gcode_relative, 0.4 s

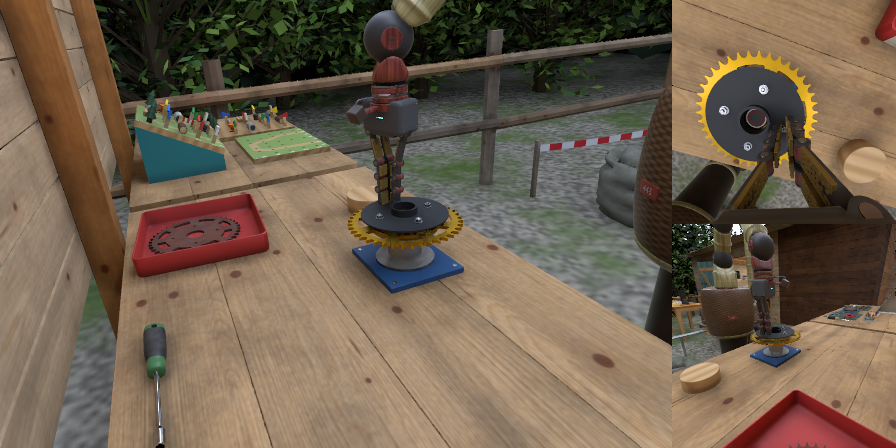R 709 78 127, 1 -1 -100, 74 -67 1, 7. Base. Camera 715 882 435, 12 -90 -41, -99 -10 -8

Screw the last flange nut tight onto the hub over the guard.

G91 G1 X1.1 Y-0.1 Z-0.1 A0.4 B0.2 C-23.8 S18.8
